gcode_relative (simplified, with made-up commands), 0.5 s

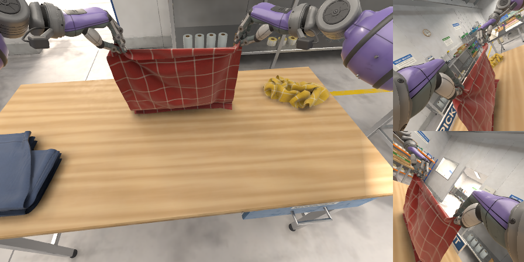R 632 -179 1127, 40 38 -84, 61 57 55, 0, tips 15 45 124, 22 56 127, 5 44 122, -12 47 122. L 630 159 1122, 27 -36 -89, -53 71 -45, 0, tips 12 -42 123, 22 -50 126, 2 -51 127, -12 -47 122. Base. Head -5 52. Camera 123 -7 1384, 61 -5 -79, -9 -100 0

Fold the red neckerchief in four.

T1 G91 G1 X-41.5 Y-0.8 Z-36.5 A-0.7 B0.8 C1.2 S0.0
T2 G91 G1 X-40.4 Y0.5 Z-36.1 A1.7 B1.3 C-1.4 S0.0
